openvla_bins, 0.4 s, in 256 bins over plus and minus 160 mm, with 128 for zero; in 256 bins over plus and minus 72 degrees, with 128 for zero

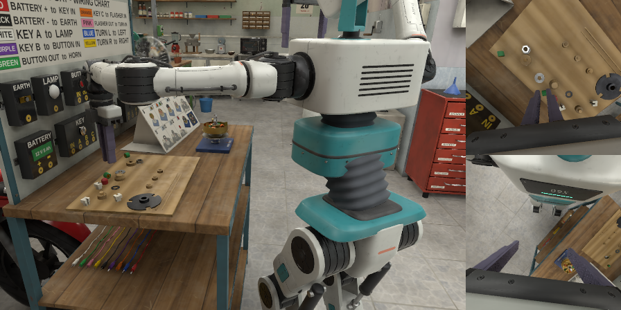R 230 -365 1080, -2 93 36, -91 13 -40, 128. L -377 9 1006, -1 93 36, 75 24 -61, 16. Base. Camera 1264, 1 -93 -36

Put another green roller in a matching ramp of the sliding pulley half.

128 128 128 128 128 128 255 118 146 123 128 126 127 32 128 128 128
